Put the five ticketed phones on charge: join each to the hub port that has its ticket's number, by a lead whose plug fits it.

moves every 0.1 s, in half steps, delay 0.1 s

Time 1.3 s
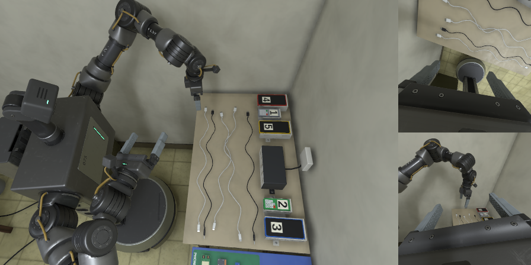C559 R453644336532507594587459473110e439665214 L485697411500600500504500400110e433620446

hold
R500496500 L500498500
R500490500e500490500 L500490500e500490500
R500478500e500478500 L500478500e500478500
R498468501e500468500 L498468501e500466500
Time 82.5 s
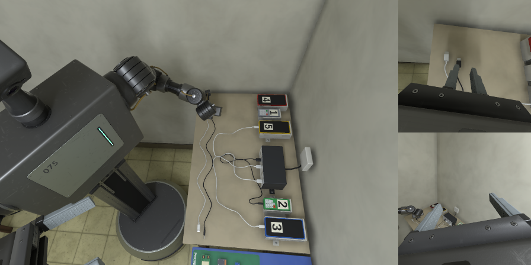C559 R455588262587507550548459422110e365609180 L501759440512580559598500480027e428695438

L494528519500484500500
L500514509500492500500
L500504504
hold
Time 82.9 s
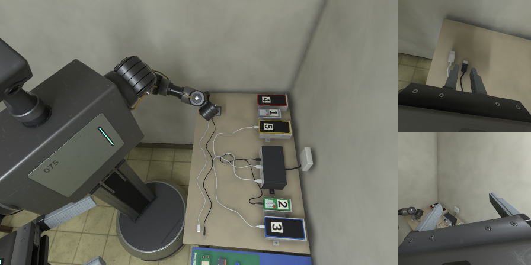C559 R455588263587507550548459422110e365609180 L499765443506580560599500490027e430696437

L500500500
hold
L500502500
L501506502
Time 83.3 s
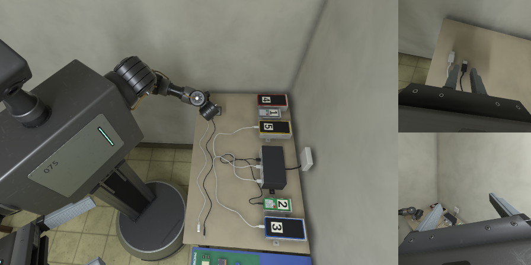C559 R455588262587507550548459422110e365609180 L500765443506580560599500490027e430695437

L500512504
L502518508500498500500
L503524510
L503528510
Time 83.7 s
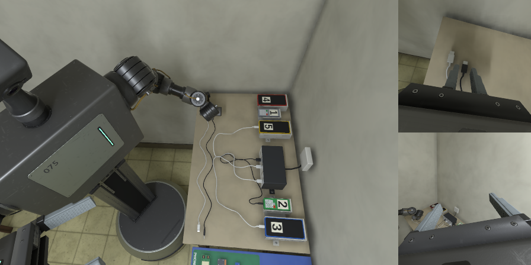C559 R455588262587507550548459422110e365609180 L500768445506580560600500491027e433694439

L500526509
L502518508
L500510504
hold
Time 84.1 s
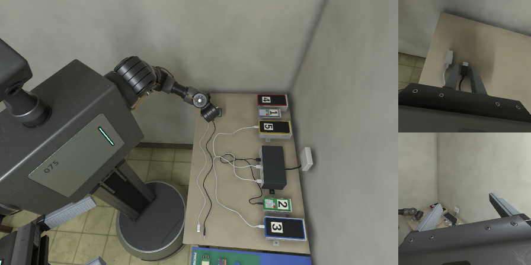C559 R455588262587507550548459422110e365609180 L500772446506580560600500491027e435693441

hold
L500500500
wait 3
L502500499
hold
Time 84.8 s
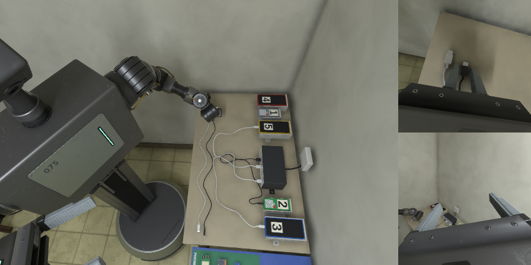C559 R455588262587507550548459422110e365609180 L500773446506580560600500491027e436693441

hold
hold
L500500500500500500473
hold
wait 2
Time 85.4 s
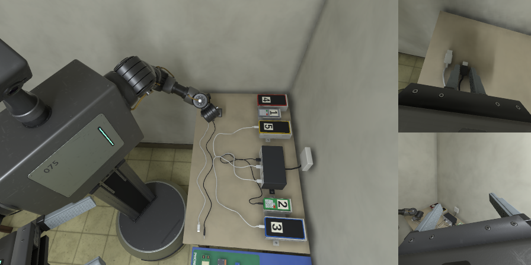C559 R455588262587507550548459422110e365609180 L500773446506580560600500491015e436693440

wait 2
L500498500
L500492500
L501480497500504500500
L505464493500512500500
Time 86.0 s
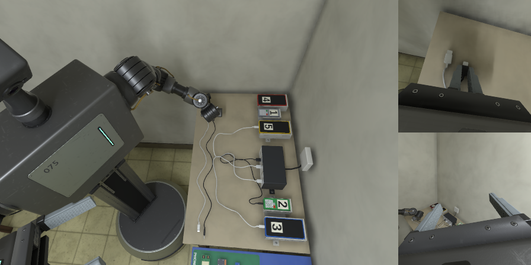C559 R455588262587507550548459422110e365609180 L501772446506580560600500490015e434693440

L514448483500518500500
L525436470502526499500
L536426458507534496500
L546424447511542496500e540466540
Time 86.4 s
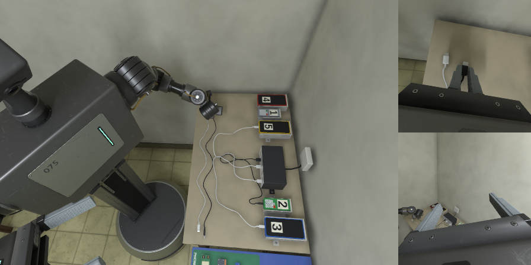C559 R455588262587507550548459422110e365609180 L504760441516579559597499475015e432691442

L555430438515548494500e571454546
L558440432514550492500e599448544
L563452423512552493500e619444535
L567468413507554496500e633446518
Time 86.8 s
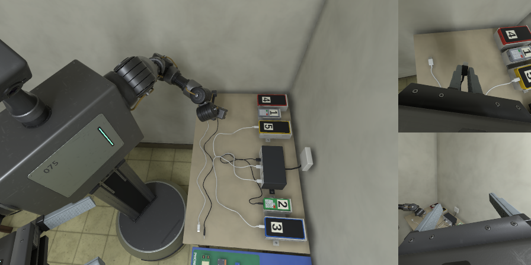C559 R455588262587507550548459422110e365609180 L515746428540572557582499443015e452680451

L567482409504554498500e641448503
L564494413500550500500e643446483
L558502418497546504500
L543502438497534504500
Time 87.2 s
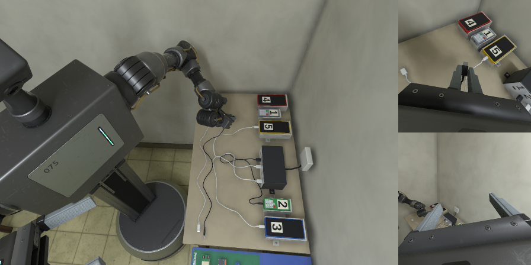C559 R455588262587507550548459422110e365609180 L528743410559570540556500417015e482668449

L526502465498520505500
L514504479497512504500
L511502478496512502500
L514498483498510501500e561458474
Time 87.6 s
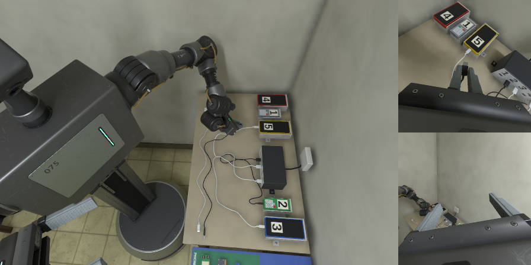C559 R455588262587507550548459422110e365609180 L533743402563571530543500410015e497660443

L513502482499510503500e551460477
L514502479499512503500e547454474
L512500484499510503500e543454479
L509500488499510503500e530460484
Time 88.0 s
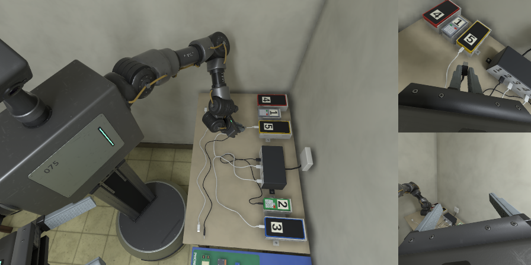C559 R455588262587507550548459422110e365609180 L536743397564572525536500407015e507652438

L510500485499510503500e521470488
L514506476499516503500e515480490
L527514458498526505500e517486486
L537520443499536507500
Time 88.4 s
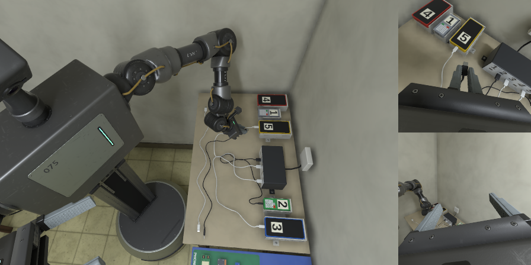C559 R455588262587507550548459422110e365609180 L539745394565574519527501404015e511647435

L540532435499540510500
L536544437500542512500
L530542450499536510500
L518530465498524508500
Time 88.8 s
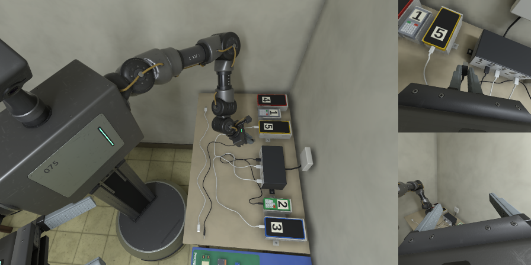C559 R455588262587507550548459422110e365609180 L547752381562578500499501400015e514650431

L509514484498512505500
hold
L499500498
hold
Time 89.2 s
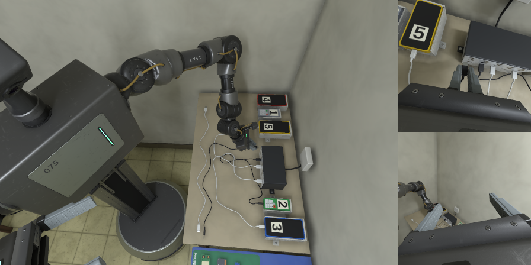C559 R455588262587507550548459422110e365609180 L549755378560580495491500400015e514651430

hold
hold
L501508497
L501518493
L500524488
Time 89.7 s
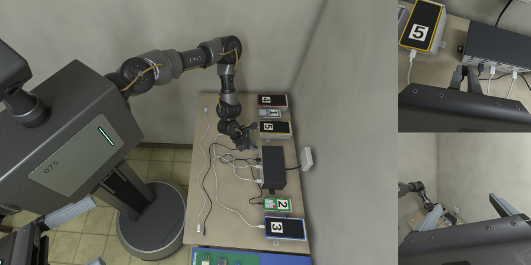C559 R455588262587507550548459422110e365609180 L549756377560580495491500400015e515652429

L502528487
L502526487
L504522491
L506514494
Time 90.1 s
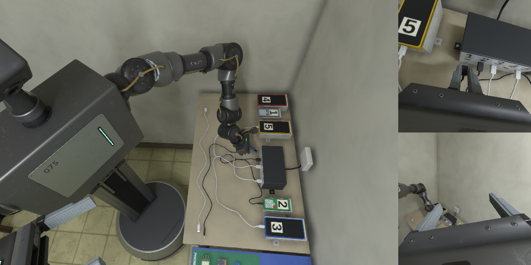C559 R455588262587507550548459422110e365609180 L549761374560580495491500400015e515657425

L508506498
L508500498
L511500499
L512500498
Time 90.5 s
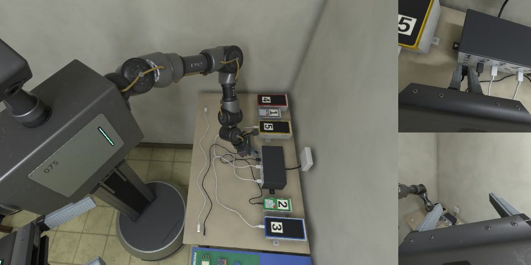C559 R455588262587507550548459422110e365609180 L551763374560580495491500400015e516657425

L512500498e507496492
L515500499
L518500499
L522500499
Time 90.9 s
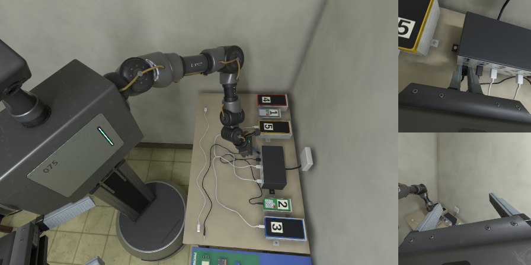C559 R455588262587507550548459422110e365609180 L553763374559581495491500400015e517656424

L524500498
L524500498
hold
hold
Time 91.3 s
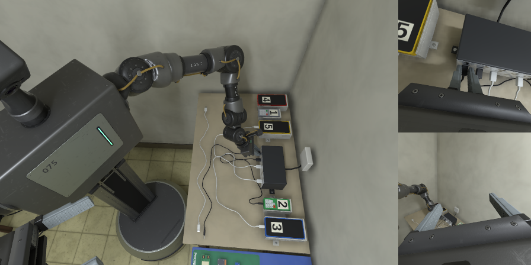C559 R455588262587507550548459422110e365609180 L554763374558581495491500400015e517656423

hold
L511500499
L504500500
L500500500
L497500499
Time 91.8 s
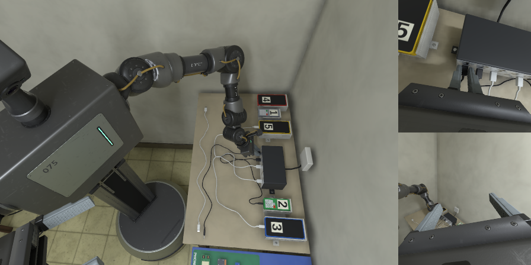C559 R455588262587507550548459422110e365609180 L554763374559581495491500400015e517657423

hold
hold
L497500499500500500512
hold
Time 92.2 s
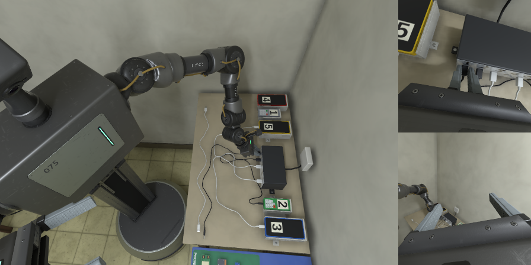C559 R455588262587507550548459422110e365609180 L554763374560580495491500400015e517657423

hold
hold
L499498503
L498492501
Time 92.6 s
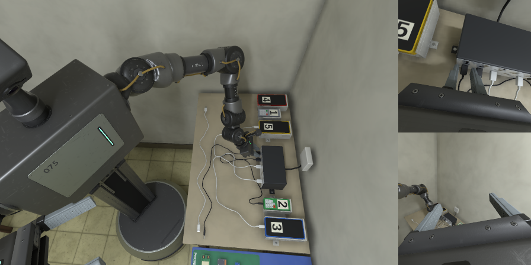C559 R455588262587507550548459422110e365609180 L554763374560580495491500400027e517657424

L494486501
L489472504499498498500
L481458511501494497500
L470444528502482495500
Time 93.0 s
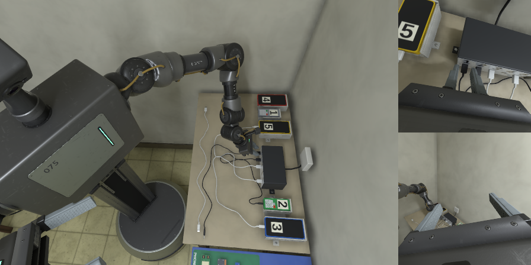C559 R455588262587507550548459422110e365609180 L551757375561580496493500400027e516654427

L460440540500472491500
L452444558500462488500
L444454569502456487500
L453470560502464492500
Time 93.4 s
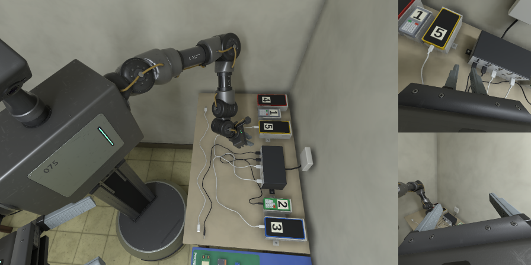C559 R455588262587507550548459422110e365609180 L542746386565575512518500402027e512649433

L472486536502478495500
L483498523501486497500e485524506
L484502520502488499500e477538512
L485500518502490499500e463542520
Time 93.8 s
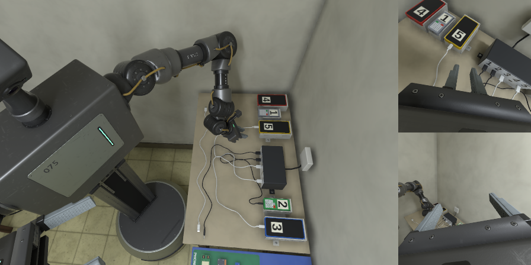C559 R455588262587507550548459422110e365609180 L537743391565573520530500405027e509653436

L483500519502490499500e452548529
L483500523501488497500e442544532
L484498525501488497500e443536533
L486496524501488497500e447526529
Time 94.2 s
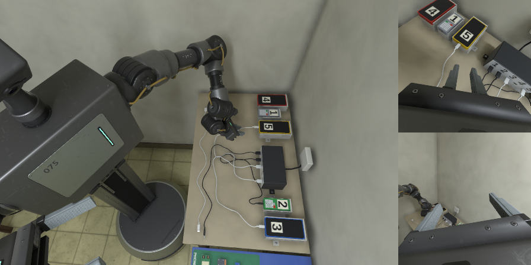C559 R455588262586507550548459422110e365609180 L533743396564572526537500407027e498661442

L486496521501490497500
L479496528501486497500
L459496550501472497500e426518540
L435500577503458496500e408520544
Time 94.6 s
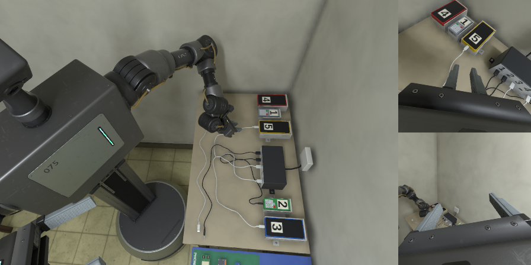C559 R456588262586507550548459422110e365609180 L528743403561572534549500413027e487664448

L419498594503450496500e404514541
L412498598503448496500e402506538
L410506599500446500500
L414516593498444501500
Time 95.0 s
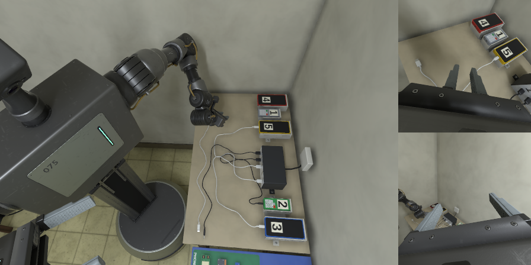C559 R455588263586507550548459422110e365609180 L511743423545571554577500436027e465666457

L417534586493446504500
L422550579487448505500
L435562569484452504500
L446568559486454503500
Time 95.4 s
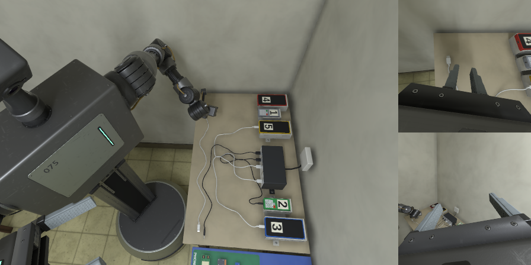C559 R455588262586507550548459422110e365609180 L495752440520577561595500469027e433676454

L466562546490462503500
L482552535494472501500
L496538523497482499500
L500526512500488500500
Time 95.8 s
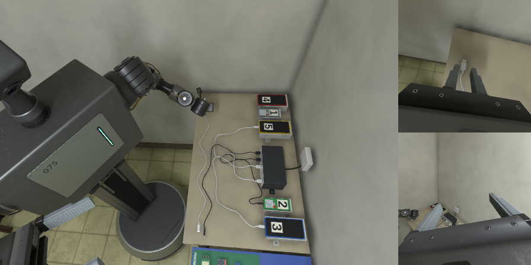C559 R455588262587507550548459422110e365609180 L490763448505580560600500491027e420688442

L500512504500494500500
L500504500
hold
hold
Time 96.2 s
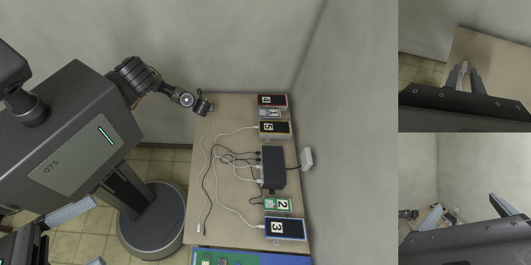C559 R455588262587507550548459422110e365609180 L490765449504580560600500494027e421689441

hold
hold
L501506502
L500510504
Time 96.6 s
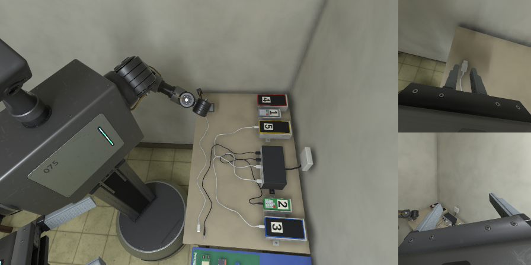C559 R455588262587507550548459422110e365609180 L490765449504580560600500494027e421689441

L501516506
L503522510
L503528510
L503528510500502500500
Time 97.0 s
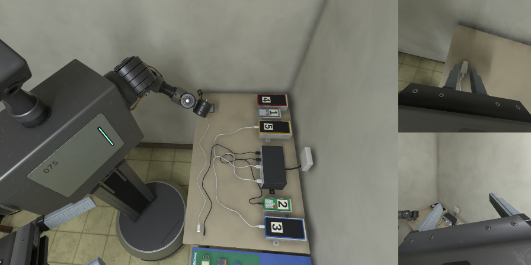C559 R455588262587507550548459422110e365609180 L490770451504580560600500494027e423690441

L502520508
L500512504
L500506500
hold
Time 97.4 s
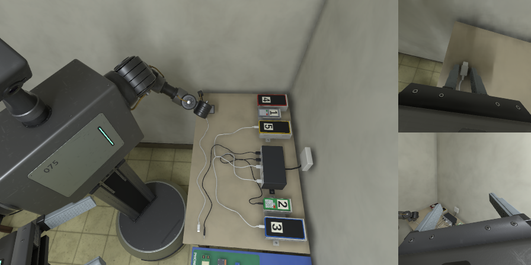C559 R455588262587507550548459422110e365609180 L491773452504580560600500493027e424690441

L500500500
hold
L498500501500500500473
hold
L500500500
hold
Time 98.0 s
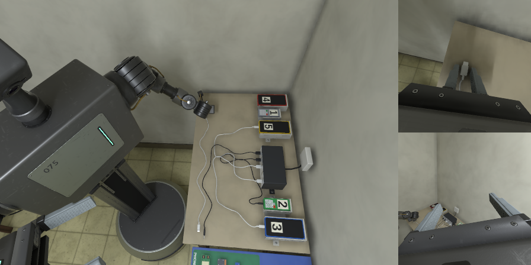C559 R455588262587507550548459422110e365609180 L490773452504580560600500493019e424690441

hold
hold
hold
L500494500
L502484499500504500500
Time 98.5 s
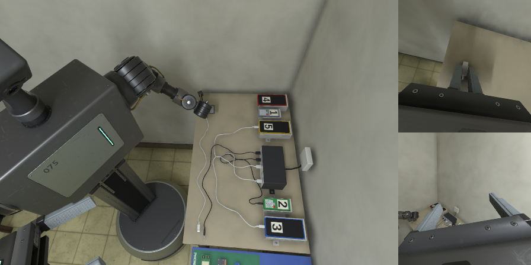C559 R455588262587507550548459422110e365609180 L491773452504580560600500493015e424690441

L503468494500510500500
L510452485500516500500
L520434471502524499500
L532422455505532497500
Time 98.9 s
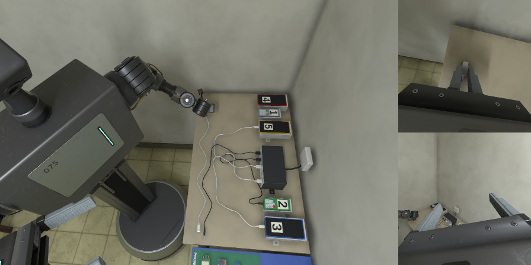C559 R455588262587507550548459422110e365609180 L492765450509580559599500484015e423685445

L545418437511540496500e607412583
L553422421516544496500e665404576
L559434408517548493500e685426538
L564450397513548495500e664466495
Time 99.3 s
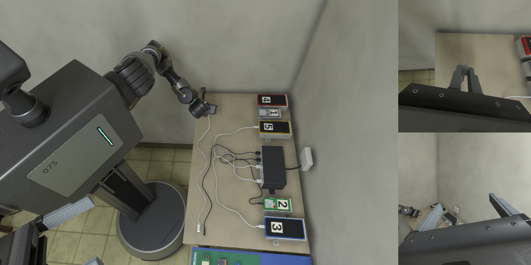C559 R455588262587507550548459422110e365609180 L501748436530574560590499456015e453667459

L568468387509546495500e624506469
L567484381504546498500e591530455
L567494377500548500500
L571500375499548503500
